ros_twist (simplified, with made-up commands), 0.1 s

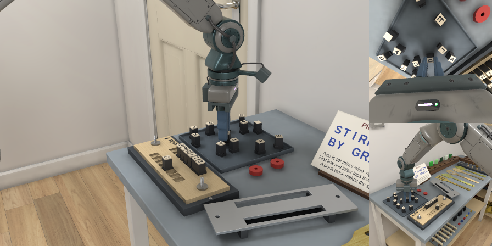R 651 81 35, 0 0 -100, -60 -80 0, 14. Base. Camera 283 -721 440, 30 87 -39, 94 -34 -5

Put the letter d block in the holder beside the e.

twist: {linear: {x: 0.007, y: -0.005, z: -0.003}, angular: {x: 0.00, y: 0.00, z: 0.00}}
gripper: {position: 0.000}
cmd_vel: {linear: {x: 0.000, y: 0.000}, angular: {z: 0.00}}
